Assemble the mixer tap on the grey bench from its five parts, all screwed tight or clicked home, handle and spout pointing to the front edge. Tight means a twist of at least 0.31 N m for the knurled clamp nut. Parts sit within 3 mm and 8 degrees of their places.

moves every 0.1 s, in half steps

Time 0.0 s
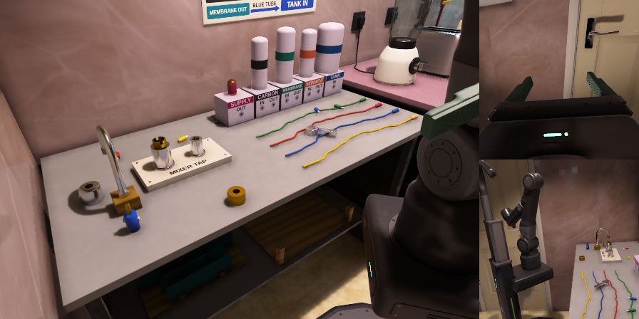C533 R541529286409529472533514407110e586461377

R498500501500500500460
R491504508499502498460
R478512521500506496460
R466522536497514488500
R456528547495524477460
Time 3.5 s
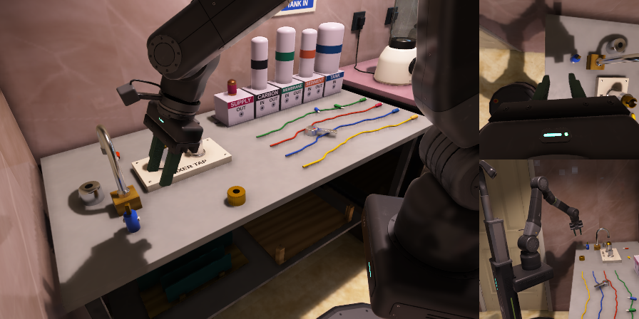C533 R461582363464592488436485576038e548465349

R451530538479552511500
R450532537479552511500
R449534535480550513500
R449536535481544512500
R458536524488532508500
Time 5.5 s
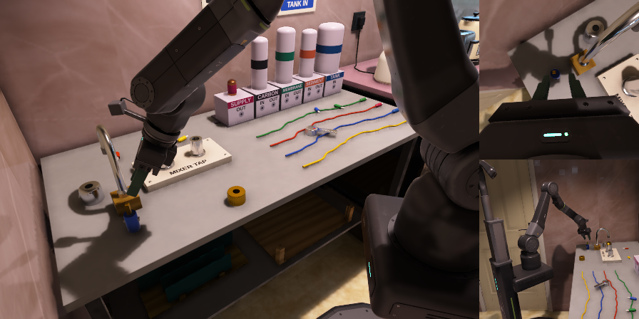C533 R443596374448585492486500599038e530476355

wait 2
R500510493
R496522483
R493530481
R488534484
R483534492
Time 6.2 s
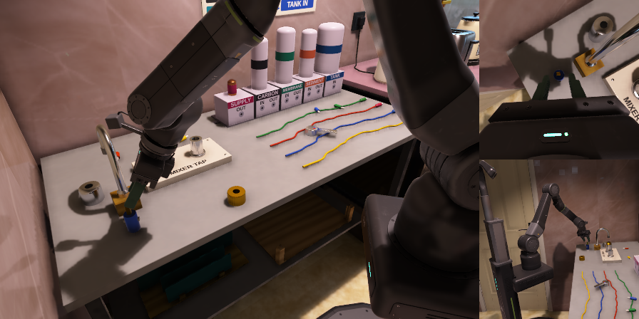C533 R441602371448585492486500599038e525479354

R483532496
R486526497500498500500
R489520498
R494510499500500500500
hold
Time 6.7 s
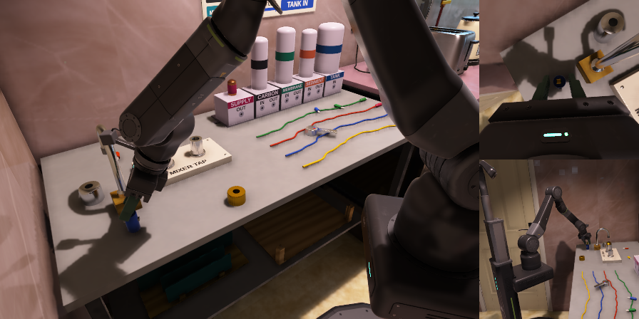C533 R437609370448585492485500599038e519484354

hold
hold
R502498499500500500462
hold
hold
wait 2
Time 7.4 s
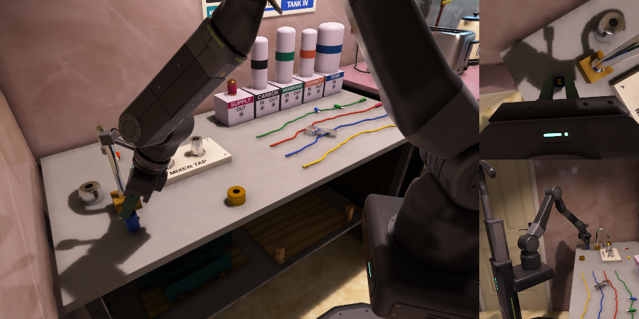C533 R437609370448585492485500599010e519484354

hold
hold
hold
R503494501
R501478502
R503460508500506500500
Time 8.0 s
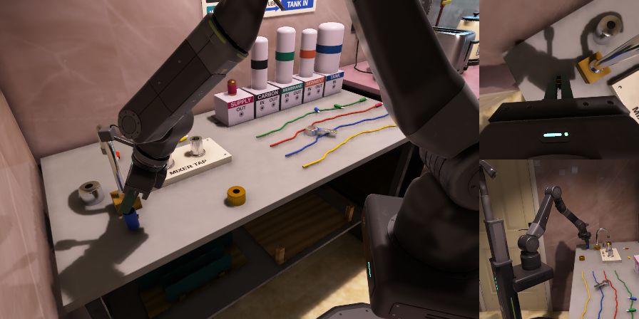C533 R437608370448585492485500599007e520483354

R504440528500522500500
R505428553500538500500
R508426576500548500500
R509432589501554502500
R510438598501556502500
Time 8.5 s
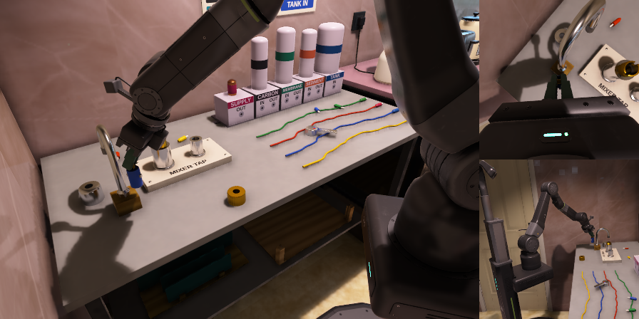C533 R438588388449585513526500597007e530475355

R511442600500556500500
R512448604500556500500
R513452606501554502500
R515462606501554502500
R515472602500552500500
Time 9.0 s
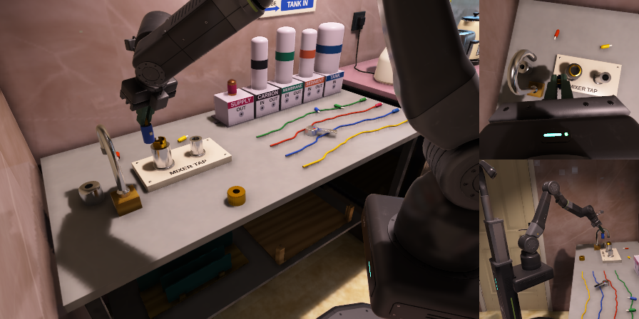C533 R441576417462585536570501572007e533474361

R511492585500544500500
R509510563502534499500
R507522533503520501500
R503524512501508502500
R503516501
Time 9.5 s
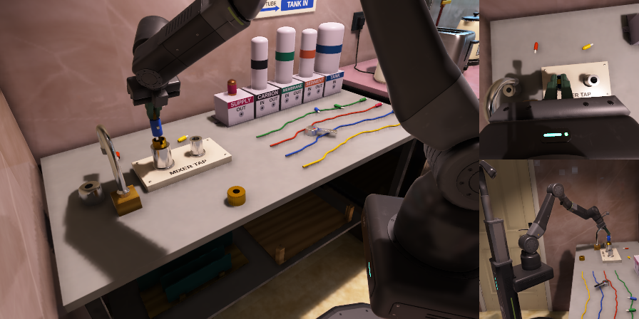C533 R443580429471585544584500555007e527479367

hold
hold
hold
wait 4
R502506499
R502512499500498500500
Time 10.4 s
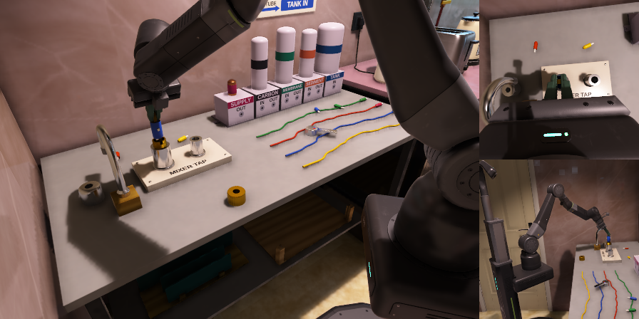C533 R443581429471585544583500555007e527480367

R502512499
R502510499
R502514499
R502518499
R502524499
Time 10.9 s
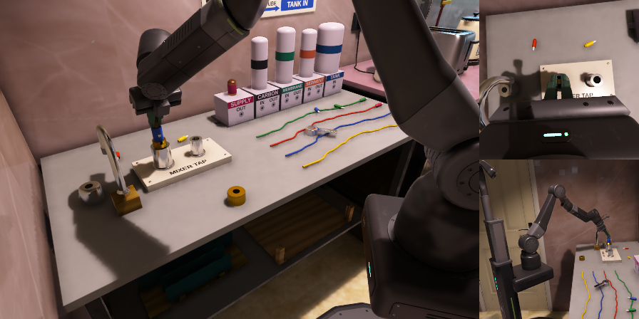C533 R443586429471585543583500556007e525481368

R502522499
R502518499
R502514499
R502512499
R502510499
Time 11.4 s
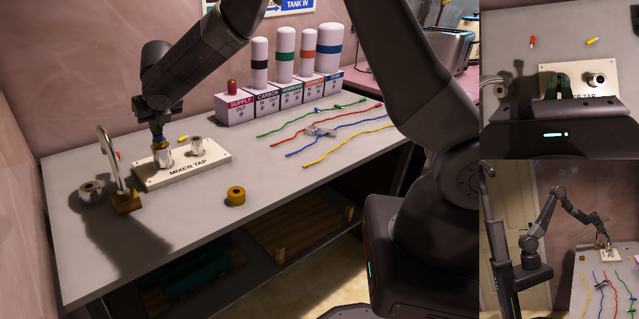C533 R443591429470585543583500556007e523483369

R502506499
hold
hold
R502500499500500500515
R502498499
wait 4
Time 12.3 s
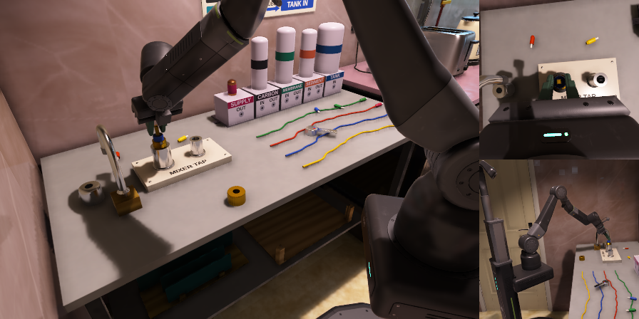C533 R443591429470585544583500556022e522484369

hold
hold
R506484491500500500540
R513468483500500500540
R517456475500500500526
R518454469500496500500
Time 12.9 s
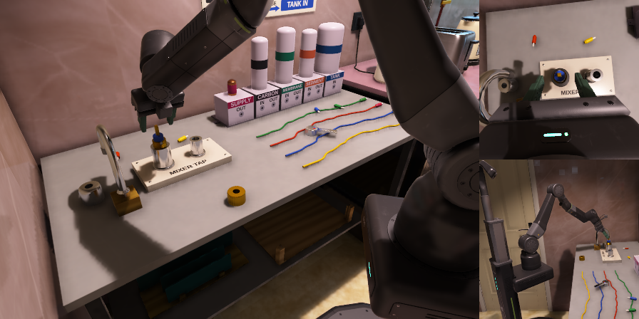C533 R445584425470585543583500556062e526480366

R519464448500480500500
R522480427499462498500
R531496411498450497500
R540508406495444496500
R552520410493442493500
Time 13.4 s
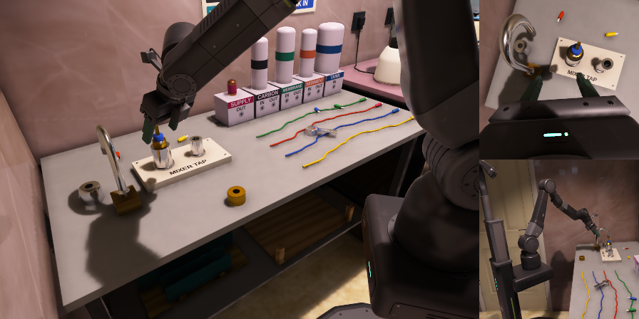C533 R453582403458587526553500585069e539470359

R563530420492442488500
R572538435494444483500
R578542451494446480500
R579542468496448479500
R580542480497450476500
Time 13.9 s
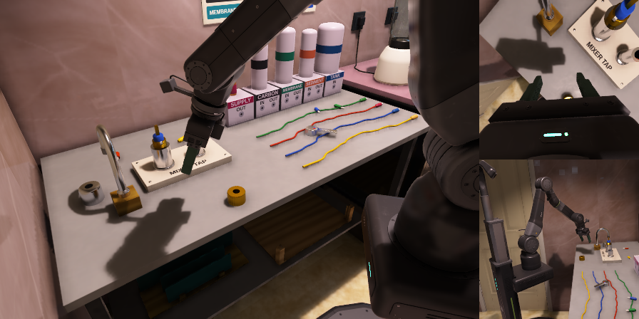C533 R473593389466594503505499600069e546467357

R578542493498452475500
R575542502502456473500
R567542509505458471500
R563542514506460472500
R555542515508464476500
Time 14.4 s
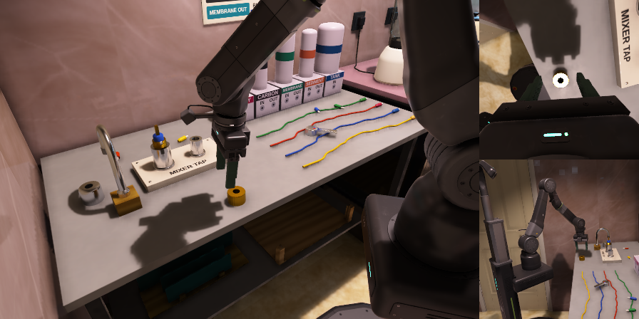C533 R490603391488599496468500595069e541469362

R545542514509470477500
R525538510508482486500
R510530505503492493500
R504516500
R502504499
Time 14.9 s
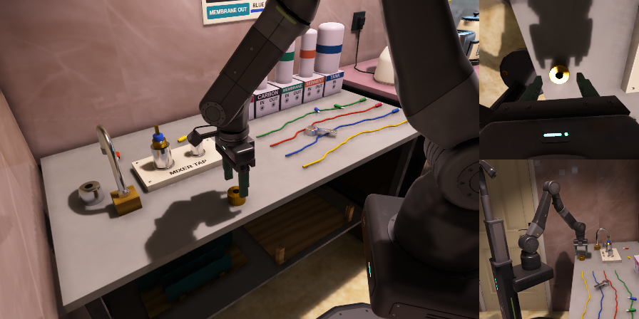C533 R496612393500600500454500589069e534474364

hold
hold
R503510501
R503520501
R502528499
R502530499
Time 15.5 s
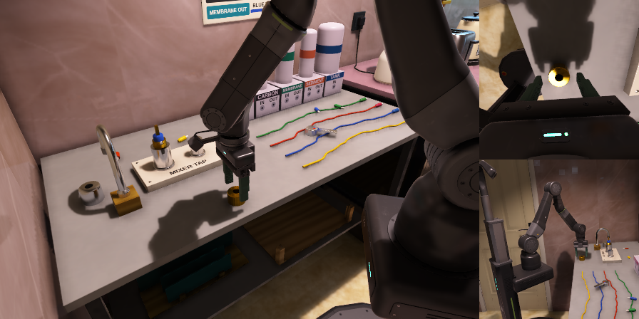C533 R496616393500600500454500589069e531476365

R503526501
R504518500
R502508499
R502502499
hold
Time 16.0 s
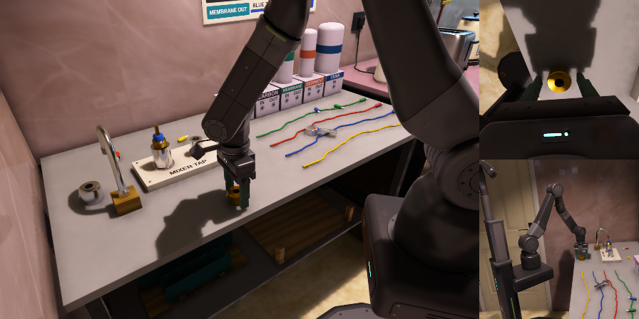C533 R497621393500600500454500589069e528479366

hold
R502498499500500500460
R502498499500500500460
R502498499500500500460
hold
R502498499501500502460
R502498499501500502490
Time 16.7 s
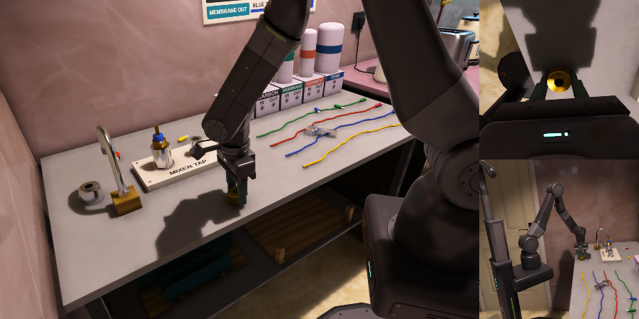C533 R497621393500600500454500589045e528479366

R500488500500500500490
R498470501500498500490
R490450506500482500500
R475434516500458500500
R461432527500442500500
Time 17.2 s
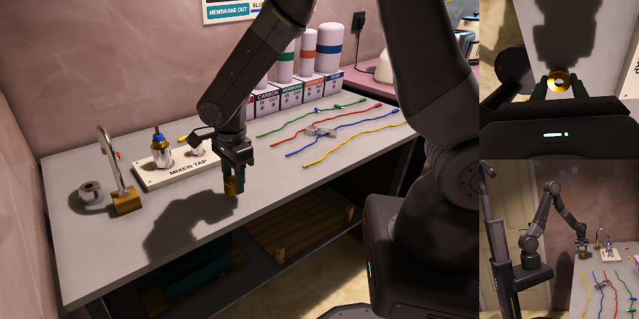C533 R494611395500600500441500580045e534474365

R450434534500434500500
R444438535500430500500
R441442538500430500500
R439446539500430500500
R440448540500428500500
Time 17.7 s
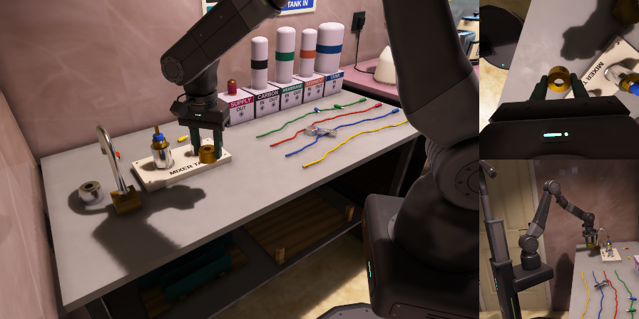C533 R480596404500600500406501534045e535474367

R438450540501428502500
R436452541501430502500
R436454541500430500500
R435456544500430500500
R434462545500430500500
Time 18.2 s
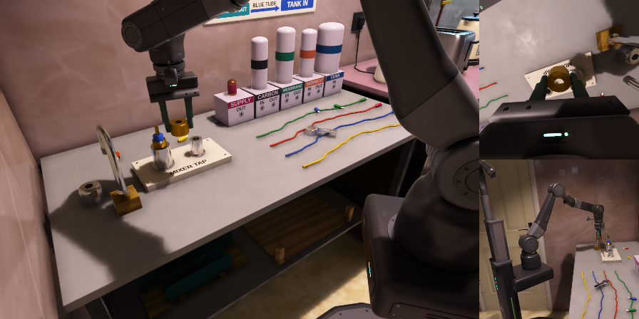C533 R460582417501600500408501462045e528480371

R431466544501430502500
R436478541501436502500
R448494533500448500500
R465512523500466500500
R483524511501482502500
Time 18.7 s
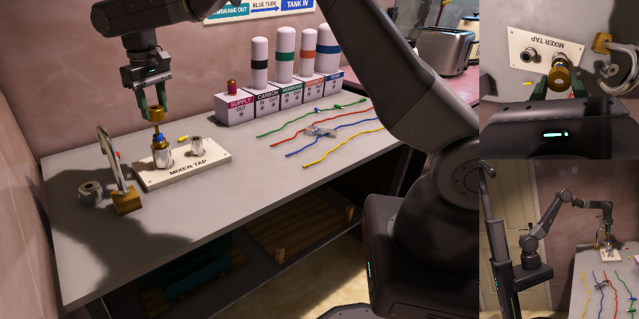C533 R444579427501600500439501421045e517491378

R497522502
hold
R503500498500500500500
hold
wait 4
R500510500
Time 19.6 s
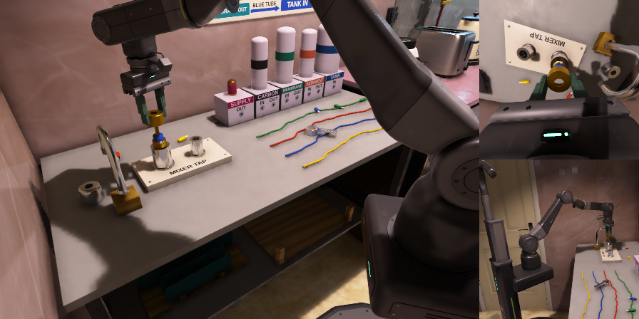C533 R444582427500600500441501419045e516492378

R500526500
R502540499498500501500
R502544499
R502536499
R501528497
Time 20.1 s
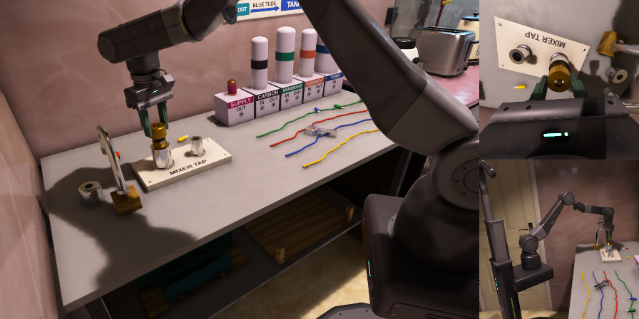C533 R444592427500600500441500419045e514496379

R501518497
R502512499
R502510499
R502508499
R502504499
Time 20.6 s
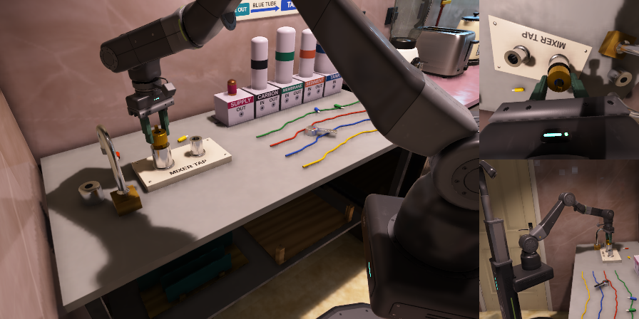C533 R444596427500600500441500419045e513497380

hold
hold
R502504499500546500500
R503504501500592500500
R503504501500610500500
R503504501500612500500
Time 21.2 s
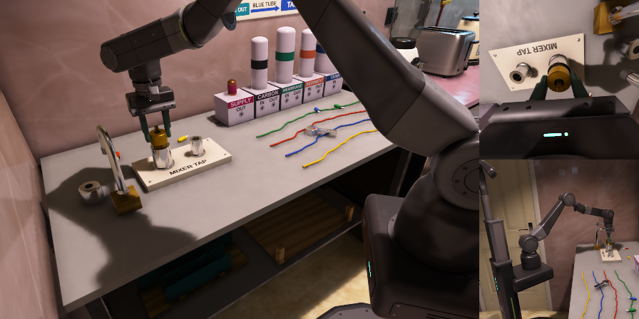C533 R444596427500600500413500451045e513497380

R502504499500612500500
R502504499500612500500
R502504499500612500500
R502504499500612500500
R502504499500612500500
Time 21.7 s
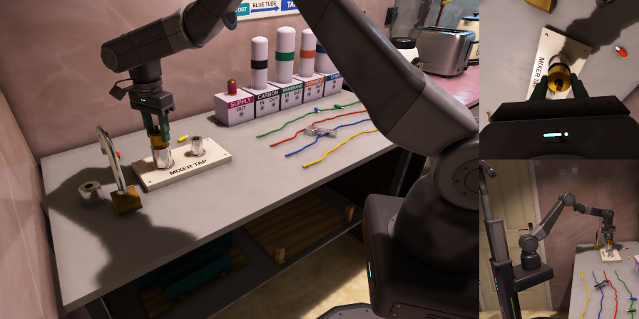C533 R444596427500600500414500551045e513497380

R502504499500612500500
R502504499500612500500
R502504499500612500500
R502504499500612500500
R502504499500612500500
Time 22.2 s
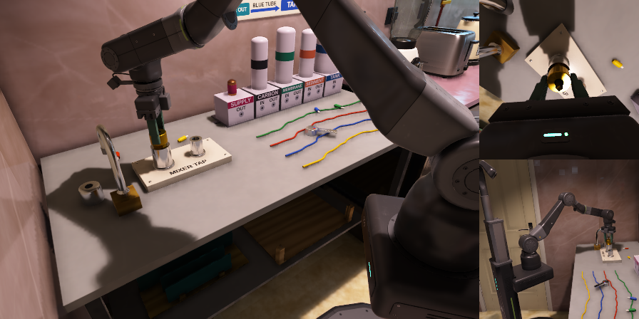C533 R444596427500600500512500599045e513497380

R501504497500612500500
R501504497500612500500
R502504499500612500500
R500504500500612500500
R500504500500612500500
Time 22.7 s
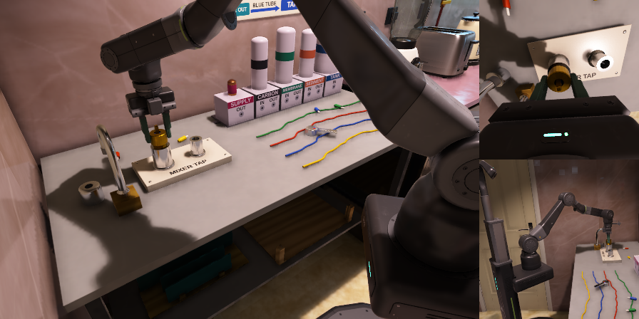C533 R444596427500600500592500540045e513497380

R500504500500612500500
R500504500500612500500
R500504500500612500500
R500504500500612500500
R500504500500612500500
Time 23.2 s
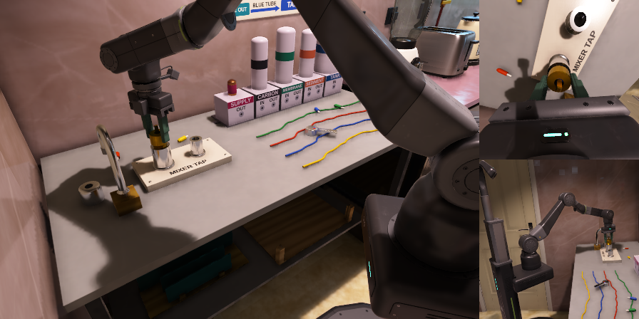C533 R444596427500600500580500440045e513497380

R500504500500612500500
R501504502500612500500
R501504502500612500500
R501504502500604500500
R502504499500564500500
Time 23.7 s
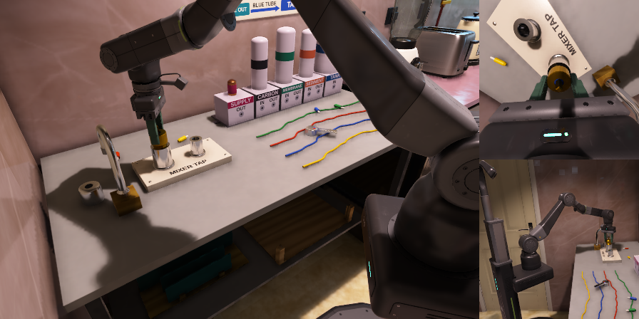C533 R444596427500600500491500400045e513498380

R502504499
R502504499500504500500
hold
R502504499500502500511
hold
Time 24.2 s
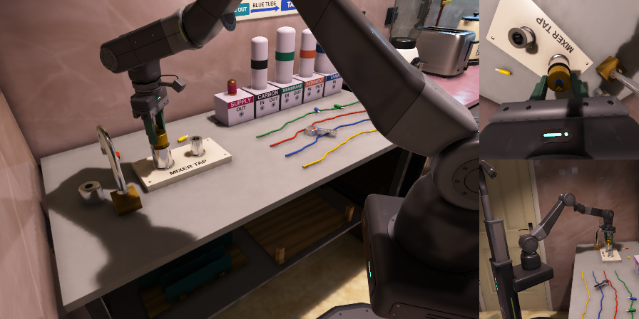C533 R444596427500600500481500402045e513497380

hold
R504502500
R504500500500492500500
R502496499500454500500
R502496499500412500500
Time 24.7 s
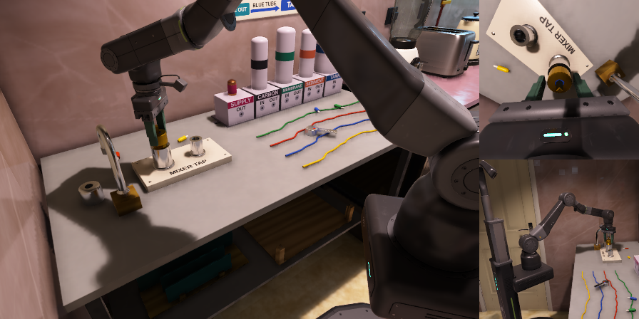C533 R444597427500600500488500401056e513497380

R502498499500394500500
R502498499500390500500
R502498499500390500500
R501498497500390500500
R501500497500390500500
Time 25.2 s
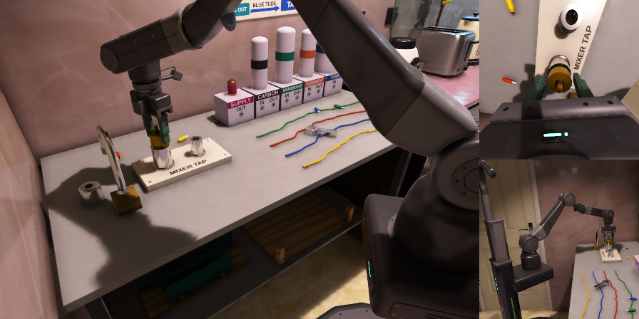C533 R444596427500600500577500436056e513497380

R503500498500390500500
R503498498500390500500
R502498499500390500500
R502498499500390500500
R502498499500390500500
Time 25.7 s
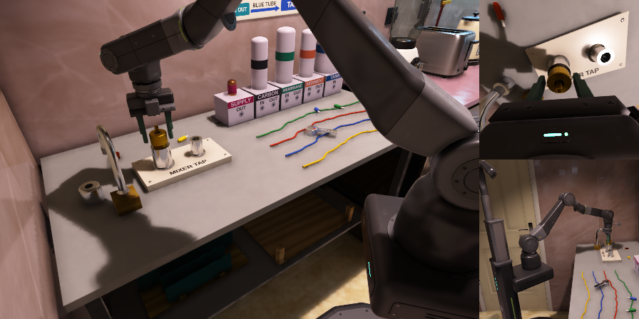C533 R444596427500600500590500544056e513497380

R502498499500390500500
R502498499500390500500
R502498499500390500500
R502498499500390500500
R502498499500390500500
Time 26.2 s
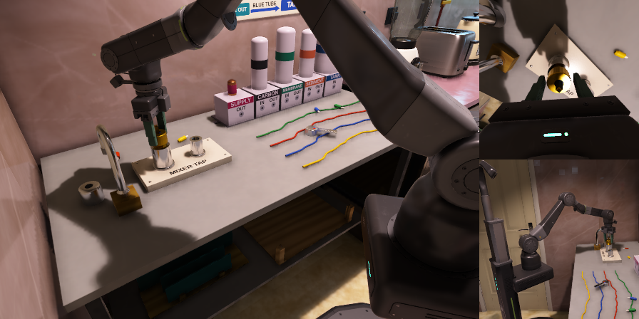C533 R444596427500600500518500598056e513497380

R502500499500390500500
R502500499500390500500
R502498499500390500500
R502498499500390500500
R502498499500390500500
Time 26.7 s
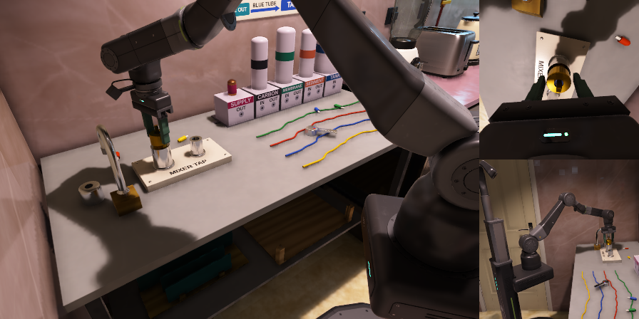C533 R444596427500600499418500557056e513497380

R502498499500390500500
R502498499501390502500
R502498499501390502500
R502498499500390500500
R501498497500390500500
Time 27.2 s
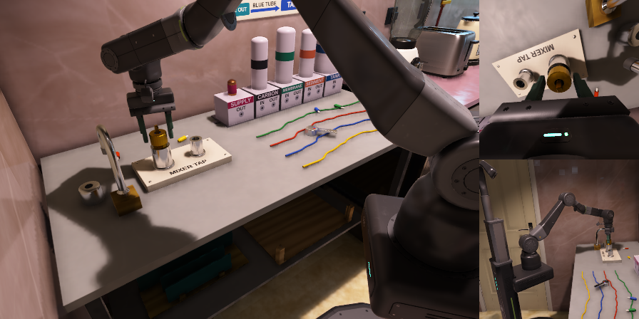C533 R444596427500600500410500457056e513497380

R501498497500396500500
R502498499500436500500
R502498499500478500500
hold
hold
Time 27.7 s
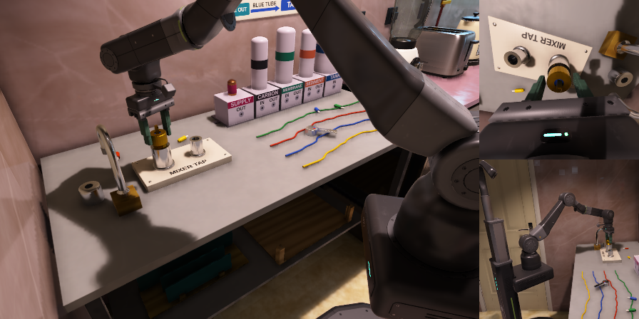C533 R444596427500600500441500419056e513497380

R502500499501500502482
hold
R503498498500500500500
hold
R502498499
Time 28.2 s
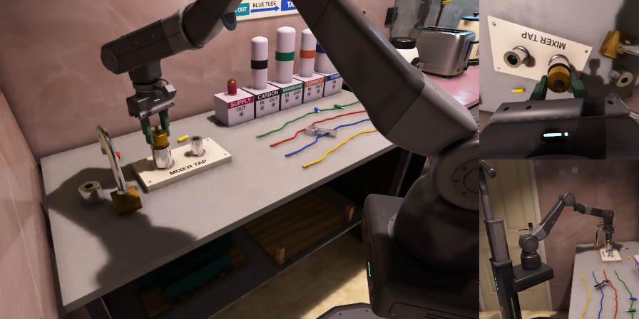C533 R444597427500600500441500419045e513497380

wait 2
R502498499500500500490
R502498499500508500500
R502498499500546500500
R502498499500588500500
R502498499500608500500
R502498499500610500500
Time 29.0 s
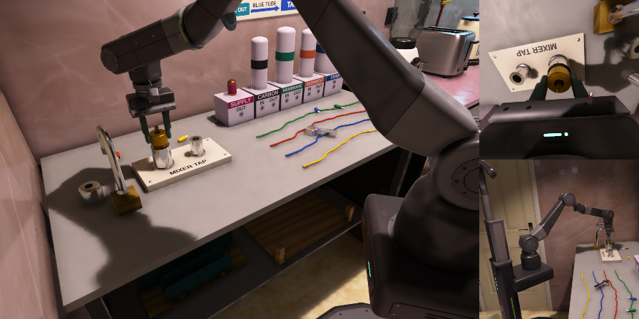C533 R444597427500600500407500462045e513497380

R502498499500610500500
R502498499500610500500
R502498499500612500500
R502498499500612500500
R502498499500610500500
